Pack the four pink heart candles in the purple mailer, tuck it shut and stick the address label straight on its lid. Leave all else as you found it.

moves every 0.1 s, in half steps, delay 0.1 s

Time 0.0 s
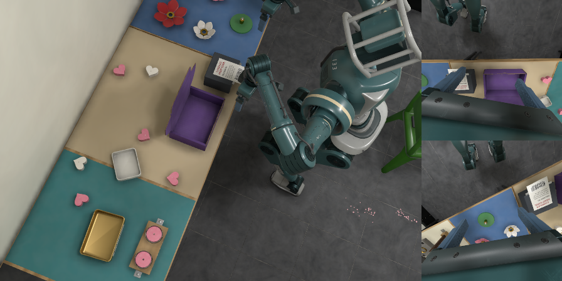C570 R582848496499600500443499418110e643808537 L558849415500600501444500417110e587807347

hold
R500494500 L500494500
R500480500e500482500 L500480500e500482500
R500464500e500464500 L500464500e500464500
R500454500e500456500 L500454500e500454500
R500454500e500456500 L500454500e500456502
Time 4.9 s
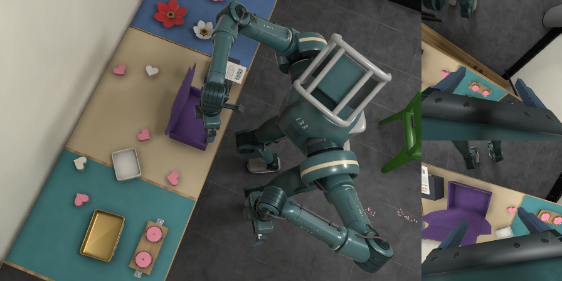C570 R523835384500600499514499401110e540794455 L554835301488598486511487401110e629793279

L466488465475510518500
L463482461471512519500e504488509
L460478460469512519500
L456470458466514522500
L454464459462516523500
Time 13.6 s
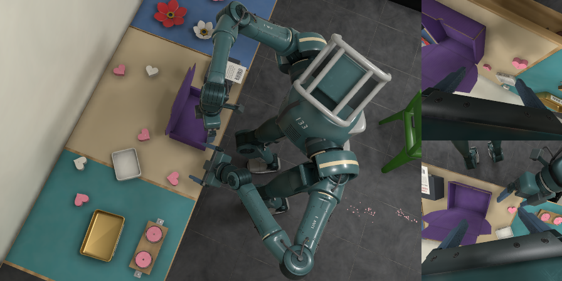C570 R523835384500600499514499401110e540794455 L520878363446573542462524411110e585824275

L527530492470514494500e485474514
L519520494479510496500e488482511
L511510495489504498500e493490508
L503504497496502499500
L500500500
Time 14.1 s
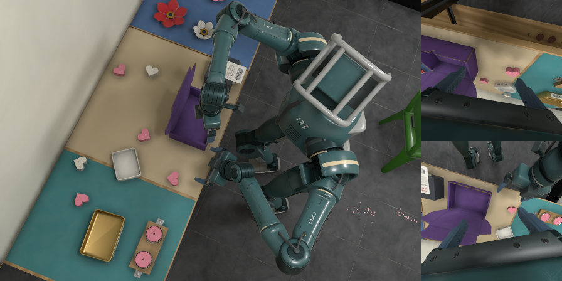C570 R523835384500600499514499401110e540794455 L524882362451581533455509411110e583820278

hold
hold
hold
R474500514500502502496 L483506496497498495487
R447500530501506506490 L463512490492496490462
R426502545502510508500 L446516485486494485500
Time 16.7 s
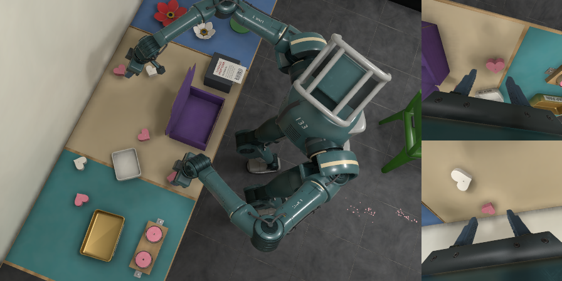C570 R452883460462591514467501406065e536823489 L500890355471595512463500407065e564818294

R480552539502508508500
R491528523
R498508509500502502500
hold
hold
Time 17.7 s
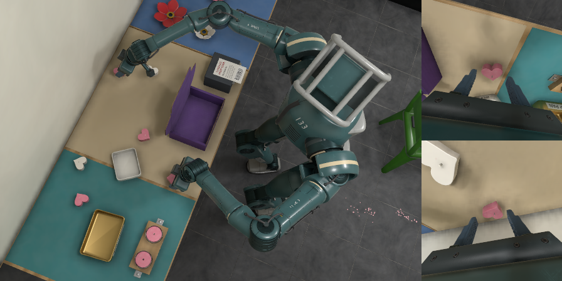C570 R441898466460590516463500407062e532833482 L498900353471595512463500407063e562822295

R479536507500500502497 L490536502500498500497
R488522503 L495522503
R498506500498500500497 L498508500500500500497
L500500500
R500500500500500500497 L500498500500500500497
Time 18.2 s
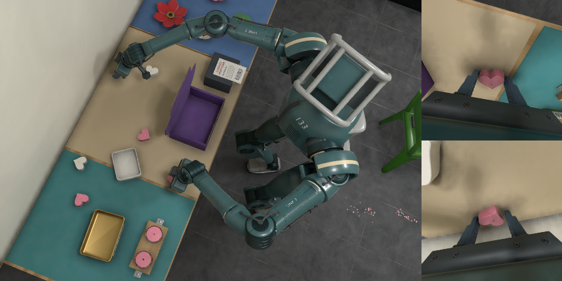C570 R439903467459590516463500407056e531837479 L497905354471595511464500407057e561825296

hold
R500500500500500500497 L500500500500500500497
hold
R500500500500500500497 L500500500500500500497
R500500500
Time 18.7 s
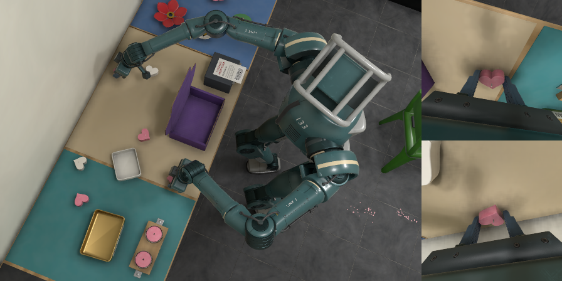C570 R439903466459590516463500407047e531837479 L497905354471595511464500407049e561825296

R500500500500500500497 L500500500500500500497
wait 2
R508482498 L508476498
R513462495 L513448495
R513444495 L512424499
R511438495 L511418512e513454501
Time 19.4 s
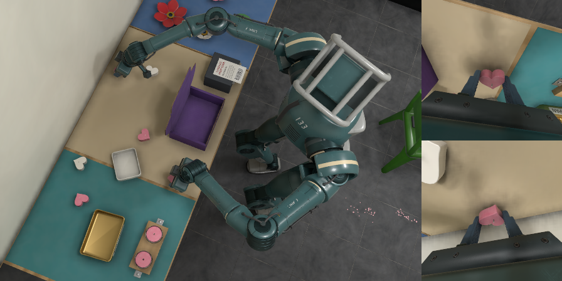C570 R440897466459590516463500407047e532832482 L499897353471595511464500407049e563820294

R505442497 L514438546
R502452502 L520462582
R500474502 L521476598
R500490500 L522478600500498498500
L522480600
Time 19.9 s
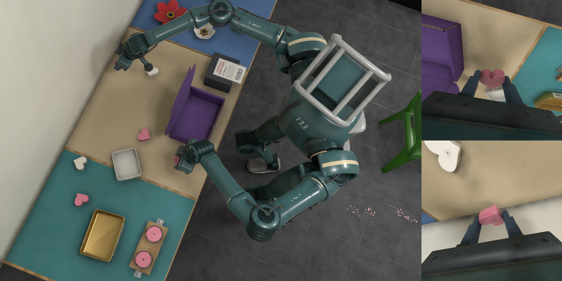C570 R442886466459590516463500407047e533827484 L503884371471595511464500407049e558812306

L522484602
L524496601e472484580
L525506597
L524514583
L520518563500498500500
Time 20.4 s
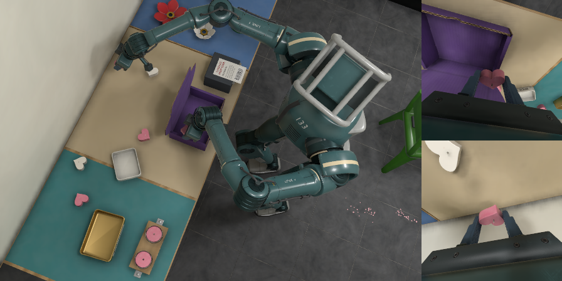C570 R442885465459590516463500407047e533827484 L510882398471595511465500406049e551809326

L510510535
L503502512
hold
hold
L494520501
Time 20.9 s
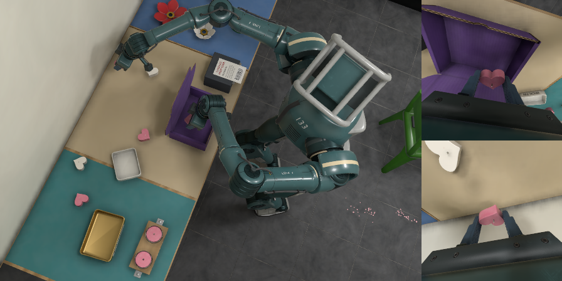C570 R442885465459590516463500407047e533827484 L512884405471595510466500406049e549810330

L488540503
L484552503500502500500
L482554502
L486550503
L490542502
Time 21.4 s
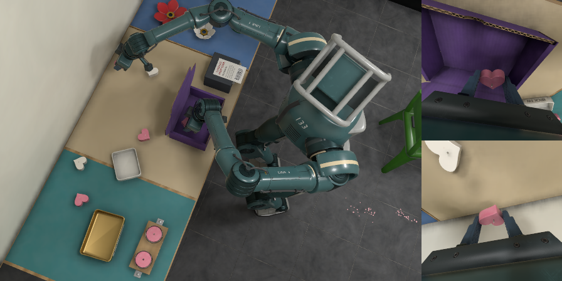C570 R442885465459590516463500407047e533827484 L508896405471595511465500406049e547818333

L493536504
L494532501500500500514
L496520501
hold
hold
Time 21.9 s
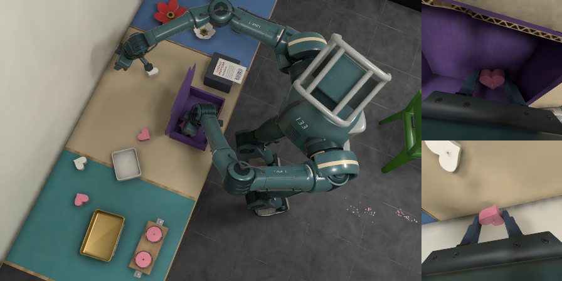C570 R442885465459590516463500407047e533827484 L506904406471595511465500406062e546822335

hold
hold
R522494518 L506476499
R548484534 L511448495
R572472548 L519426494e515450482
R586464547 L521420485
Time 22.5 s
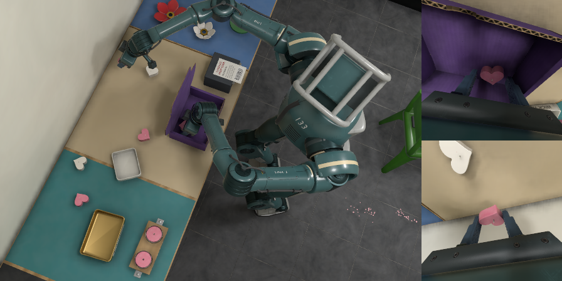C570 R449883470459590516463500407047e540823496 L508897405471595511465500406063e547815332

R591456540 L511432459
R592450527502500500500 L499450431
R592446517e567482561 L489468412
R592442509e562482550 L483478401500500500503
R592440500 L480484400
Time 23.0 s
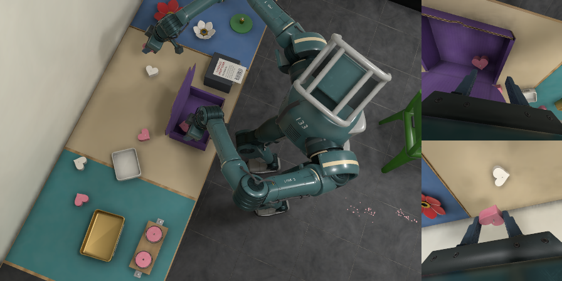C570 R474871478459590516463500407047e558818515 L509882389471595511465500406063e555809314

R590442492500500498500 L480484400
R591444484 L480484400e540502432
R591446474 L481484402e542502438
R590452462 L482486416e536504449
R587460450 L486490436
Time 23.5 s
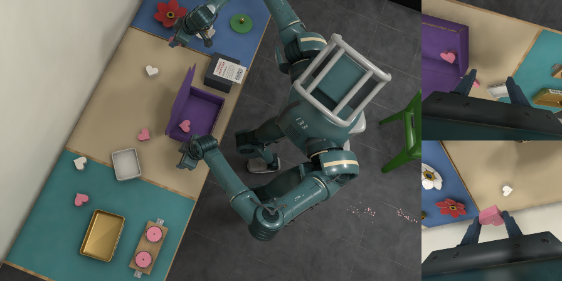C570 R499855474459590516464500407047e569817522 L504877362471595511465500406066e565810296

R580476435 L492494465
R572494425 L497498488
R557516416e465460463
R542538409e450458450 L500500500500500502500
R523554409e437468438
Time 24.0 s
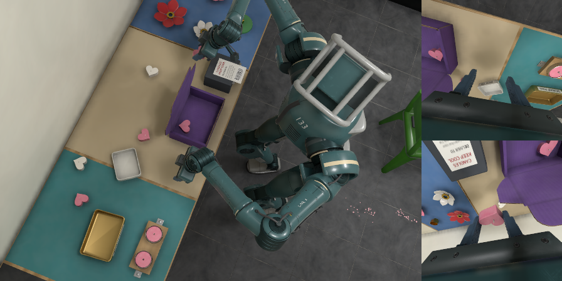C570 R518854454459590516463500407047e562808514 L502876355472595511465500406066e567811293

R510566414e432480431
R499576420e431494427
R492580426498498500500e434504424
R489582431e437520428
R485584440e444530430
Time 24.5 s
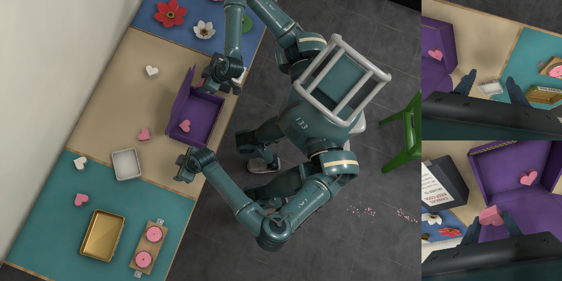C570 R519873432459590516464500407047e544807494 L502876355471595511465500406066e567811293

R479584462e458536450
R478580484
R482568500
R485558505
R487552505
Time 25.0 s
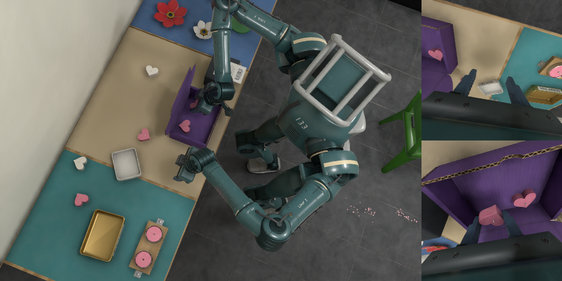C570 R514894426459590516464500407047e536817486 L502876355471595511465500406066e567811293

R490544502500500500514
R495524503
hold
R500500500
hold
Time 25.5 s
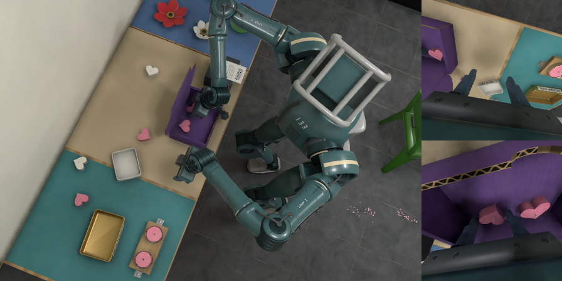C570 R512902427459590516464500407061e535821485 L502876355471595511465500406066e567811293

hold
R504478499
R509456496
R515438495 L500500500
R517432494
R517436494e513462503
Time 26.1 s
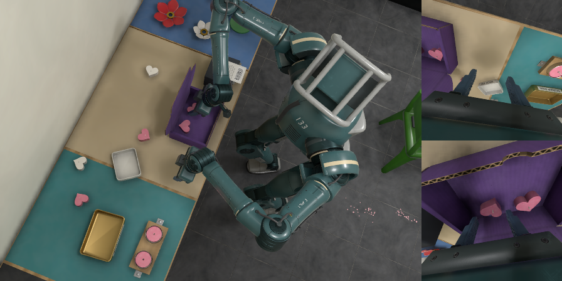C570 R514892426459590516464500407061e537815487 L502876355471595511465500406066e567811293

R515448495e513464501
R509470496
R503490497
hold
hold
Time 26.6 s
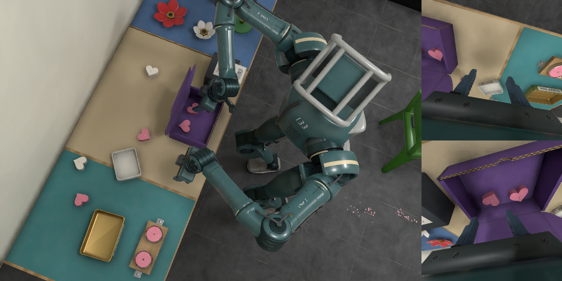C570 R517882424459590516464500407061e539810487 L502876355471595511465500406066e567811293

B500501499
B501503497
B502507494
B503511491
B504515487
B505518484
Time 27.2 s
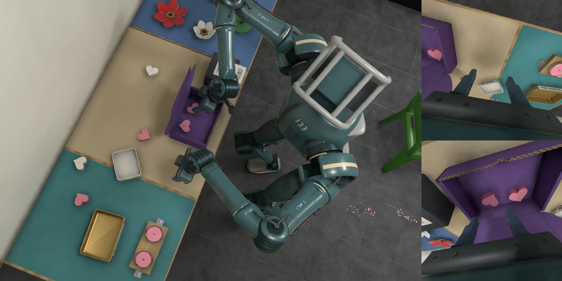C570 R517883423459590517462500408061e541810484 L501876354471595512463500407066e564811290

B506521482
B507524479
B507527477
B508529474
B509531472
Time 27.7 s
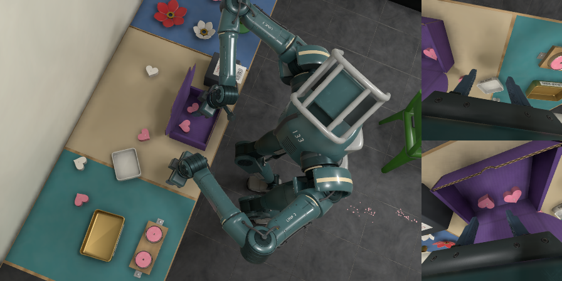C570 R517883418461590520455500411061e546810477 L496876351472595514456500410066e553811282

B510533471
B510535470
B511537468
B511537467
B511538467
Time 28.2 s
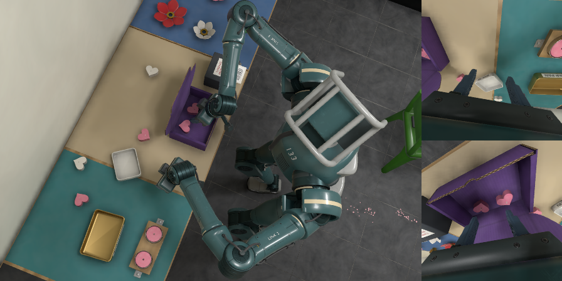C570 R517883411463590525444500417061e552810466 L487876347474595517445500416066e535811271

B511538467
B511538467
B511537467
B511536468
B511535470
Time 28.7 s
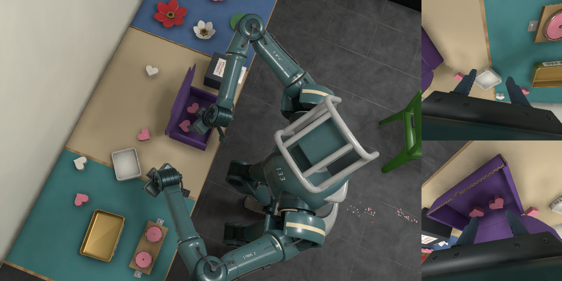C570 R515883404467590529434500425061e557810454 L478876344476595520435500424066e516811263

B510534471
B509532472
B508529474
B508526477
B507524479
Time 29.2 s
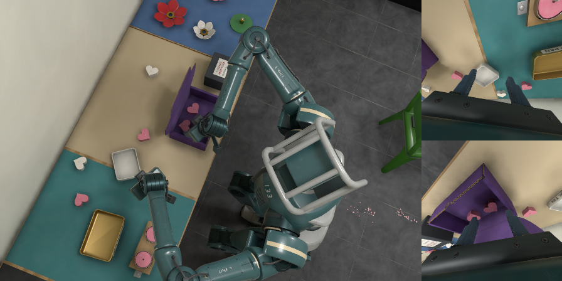C570 R513883398470590532427500432061e559810443 L469876342479595523428500431066e499811257

B506521481
B505518484
B504515488
B503511491
B502507493
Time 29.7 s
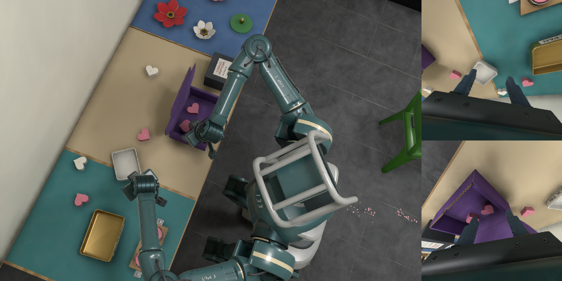C570 R511883394472590534423500437061e560810437 L464876341480595524423500436066e490811255

B501504496
hold
hold
hold
R497500497 L496500501500498500500
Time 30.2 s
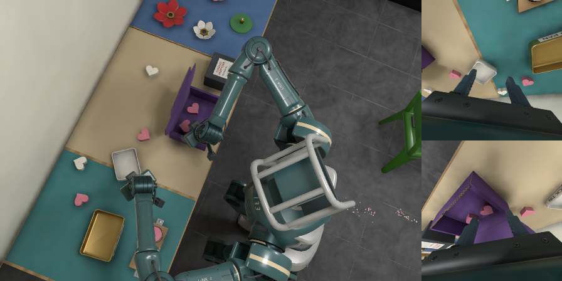C570 R511883394473590534422500437061e560810437 L464876341480595524423500436066e489811255

R482496481500508500500 L475506497500492502500
R463494463500516500500 L452512494503484503500
R447492444500522500500 L427518485505476505500
R435492436500528500500 L411520476506470507500
R430494444500532500500 L405522470506468507500
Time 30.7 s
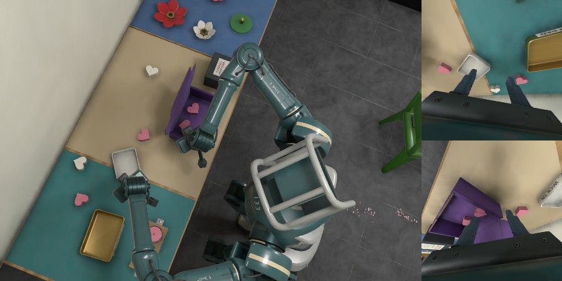C570 R502881385478590538415500448061e547810424 L451879339474594523433500426066e488814255

R429498458500532500503 L407526469504468507500
R433504474500532502500 L408530473504468507500
R436510487500534502500 L411534476506470507500e491520523
R441514501500534500500 L425536484506474507500
R446516514500534502500 L445530492503480505500
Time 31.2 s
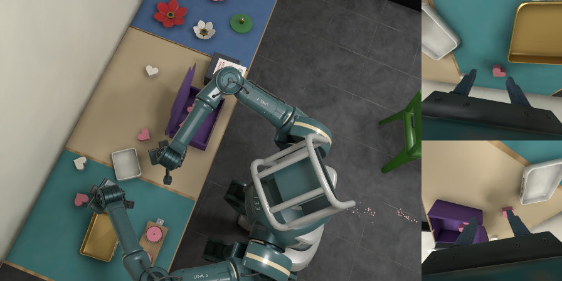C570 R483882376491590543402501478064e534815407 L426888331462591518457500410066e486820260

R450518525500534502500 L471516496501488504500
R455520530500534502500 L492504500500496502500
R460520533500534502500
R463518537500534502500
R467516536500534500500
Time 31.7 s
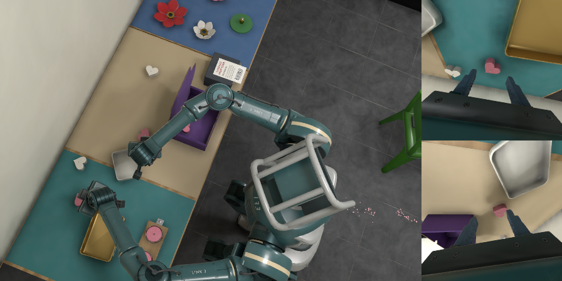C570 R471887384505590544401500511064e529824398 L421891330459590516464500407066e485822262

R472514531500532500500
R480508519500526502500 L500500500
R486500509500522502500
R493498504
hold
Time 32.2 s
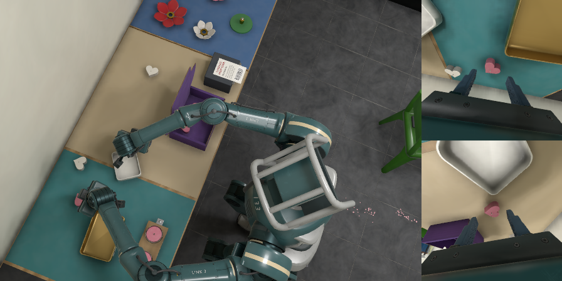C570 R465889389516590541407500536064e527830390 L421891330459590516464500407066e485822262

R500500502500500500500
hold
hold
R506520511500500500497 L492520500500500500497
R513538522 L482538502
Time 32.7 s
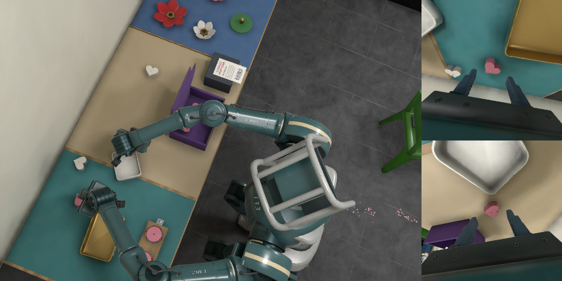C570 R465890390516590541407500536064e527831392 L421891330459590516464500407065e485823262

R514544526 L480546504
R511540522500500500497 L483540506500500500497
R508538519 L482536504
R508536517500500500497 L485532505500500500497
R504522509 L491520504
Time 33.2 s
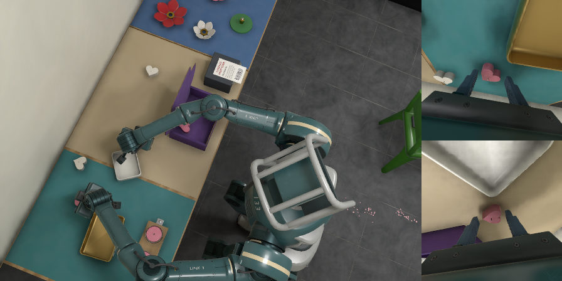C570 R468901396516590541407500536055e528835398 L416902331459590516464500407057e483830267

R501506504500500500497 L496508501500500500497
L500500500
R500500500500500500497 L502500500500500500497
hold
R500498500500500500497 L500500500500500502497
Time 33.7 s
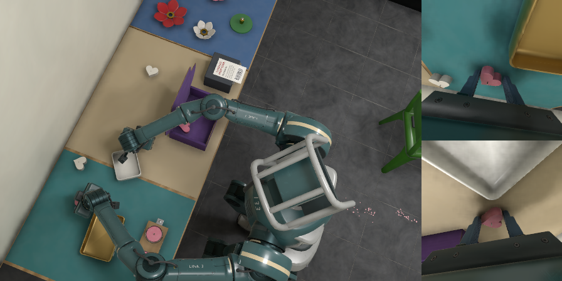C570 R469903397516590541407500536049e528835398 L415904332459590515464500407051e483831268

hold
R500500500500500500497 L500500500500500500497
hold
R500496498500500500497 L500496500500500500497
R496476491 L508482498
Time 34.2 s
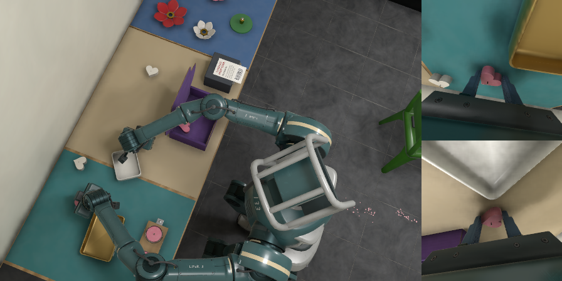C570 R469902397516590541407500536044e528835398 L415904332459590516464500407045e483830268

R494452481 L515462495500500500497
R497428478 L515444493
R507422474 L511432495
R529446453 L506422499
R552480429 L502418500
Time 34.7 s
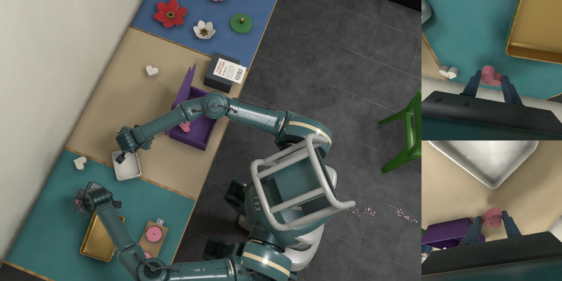C570 R469887391516590541407500536044e529826397 L418891331459590516464500407045e485822263

R570498427e510470516 L502430500
R582504437 L500450500
R594508451 L500472500
R599508464
R603508475
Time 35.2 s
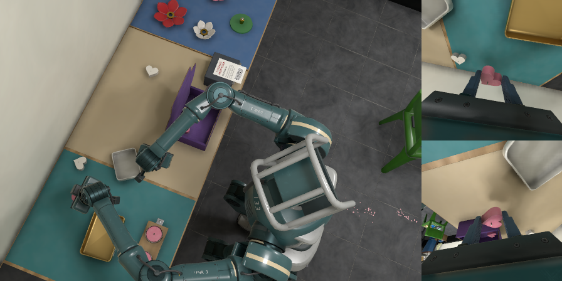C570 R491887374515590541407500536044e532819405 L418877331459590516464500407045e486817262

R604506481
R606502487
R608500489
R608496489
R603492486e513480513
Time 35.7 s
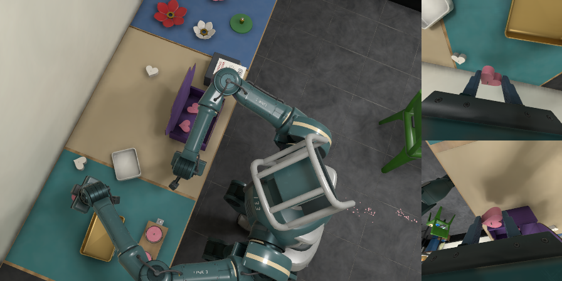C570 R519888369515590541407500536044e537816413 L418877331459590516464500407045e486818262

R586488483
R568488481
R538494488
hold
hold
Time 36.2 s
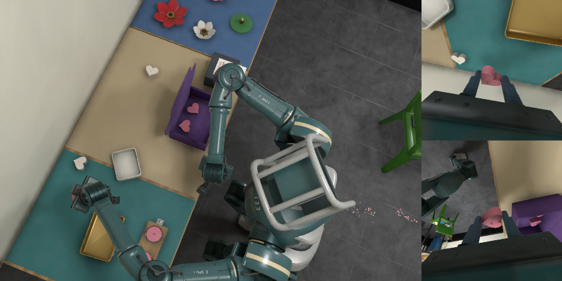C570 R537885366516590541407500536044e538812413 L418877331459590516464500407045e486817262

R500500500
hold
B499498500
B497493500
B495488500
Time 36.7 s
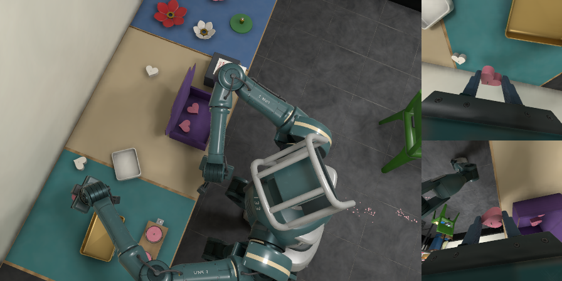C570 R538885366516590541407500536044e539813414 L419877331459590516464500407045e487817263

B493483501
B491479501
B489476501
B488472501
B487469501
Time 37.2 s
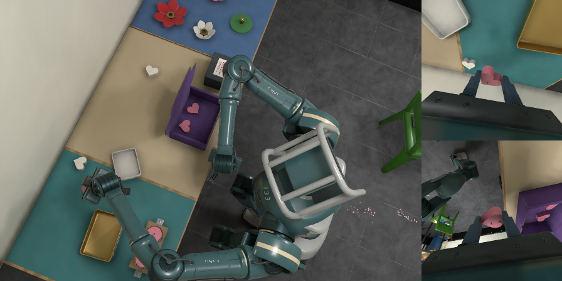C570 R547885375516590541407500536044e548813423 L429877340459590515464500407045e496817272

B486467501
B485465501
B484464501
B484463501
B484463501
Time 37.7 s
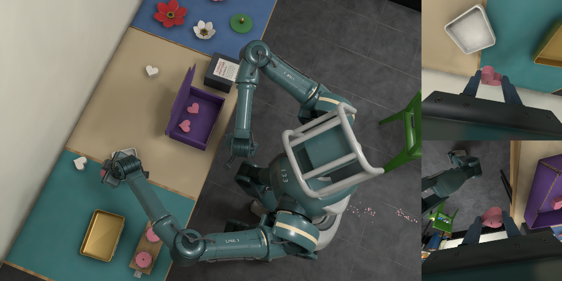C570 R562885390516590541406500535044e563813438 L443877354459590515465500406045e511817286

B485464501
B485466501
B486468501
B487470501
B489473500
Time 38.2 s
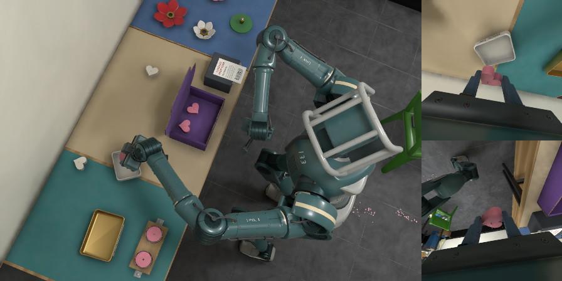C570 R576885404516590541406500535044e576813452 L458877368459590515465500406045e526817300

B490477500
B492481501
B493486501
B495490500
B498495500
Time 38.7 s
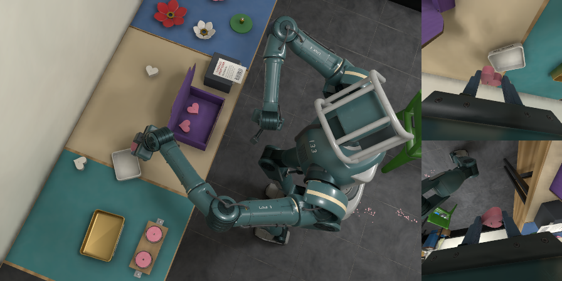C570 R583885412516590541406500535044e584813459 L465877375459590515465500406045e533817308

hold
hold
hold
hold
hold
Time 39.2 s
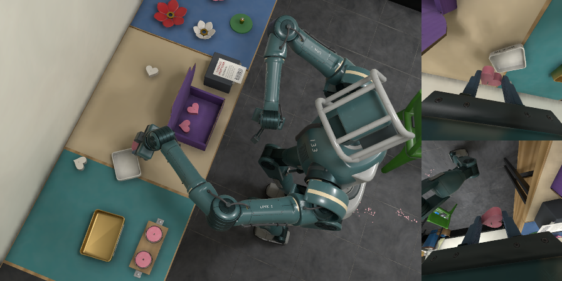C570 R583885412516590541406500535044e584813460 L465877376459590515465500406045e533817308

hold
R485506505500490500500 L525498492
R468514513500480500500 L554496484
R458514515500472500500 L576492483
R454510514500466500500 L590494491
R452506515500464500500 L596498510
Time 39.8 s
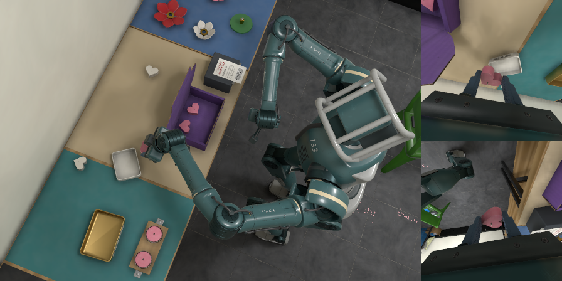C570 R576888415509590543402501519044e584814460 L478876373458590515465500406045e536814298

R452500515500464500500 L591500525500500498500
R454496512500464500500 L575502535
R455494508500464502500 L554504533e499484525
R455492508500464502500 L529502520
R457490507500464500500
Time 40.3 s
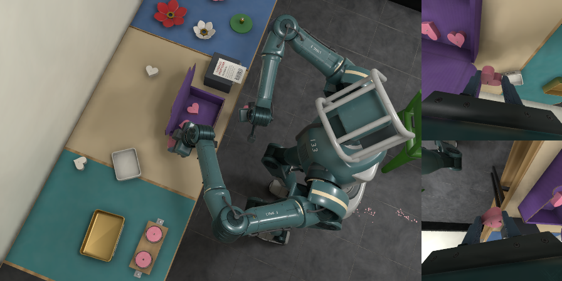C570 R563887418494590544401500485044e585814462 L497876380458590515465500406045e537810300

R458488505500464500500
R458488503498464500500
R458488505498464500500
R460488505500464500500
R462490502500464500500
